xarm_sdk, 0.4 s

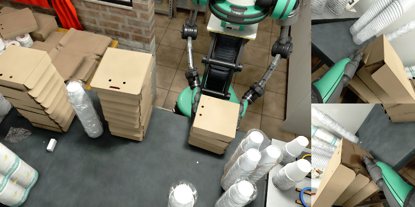R 532 -10 99, 37 92 -16, 83 -40 -39, 29, tips 56 104 74, 27 142 99, 5 153 102, -18 144 98, -40 123 85. L 532 74 96, 38 -91 -15, -81 -41 41, 30, tips 56 -104 74, 27 -144 96, 4 -153 102, -18 -145 98, -40 -124 83. Base. Camera 1266 -35 1192, -52 -19 -83, -32 95 -2
right.set_servo_cartesian([531.5, -10.1, 99.0, -111.5, -64.9, -2.2])
right.set_gripper_position(255)
right.move_thumb(55.7, 103.5, 74.5)
right.move_index(27.1, 142.0, 99.0)
right.move_middle(4.7, 152.6, 102.5)
right.move_ring(-17.5, 144.3, 98.4)
right.move_little(-39.9, 122.7, 85.3)
left.set_servo_cartesian([532.1, 73.7, 95.6, 110.7, -64.1, 4.1])
left.set_gripper_position(265)
left.move_thumb(55.9, -103.9, 74.3)
left.move_index(26.6, -144.4, 96.1)
left.move_middle(4.3, -153.2, 102.0)
left.move_ring(-17.8, -144.6, 98.2)
left.move_little(-40.3, -124.4, 83.4)
base.move(0.0, 0.0, 0.0)

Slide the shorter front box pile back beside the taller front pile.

right.set_servo_cartesian([529.9, -2.1, 100.3, -109.2, -64.8, -2.5])
right.set_gripper_position(122)
right.move_thumb(56.4, 104.0, 74.7)
right.move_index(26.0, 142.1, 97.9)
right.move_middle(4.7, 141.8, 113.1)
right.move_ring(-18.3, 141.8, 101.1)
right.move_little(-39.9, 122.6, 85.4)
left.set_servo_cartesian([530.9, 66.1, 98.5, 107.8, -64.3, 5.0])
left.set_gripper_position(237)
left.move_thumb(54.9, -103.9, 74.3)
left.move_index(27.1, -141.2, 99.4)
left.move_middle(5.3, -150.4, 105.2)
left.move_ring(-16.8, -141.6, 100.2)
left.move_little(-40.3, -122.4, 85.4)
base.move(0.0, -3.6, 0.1)
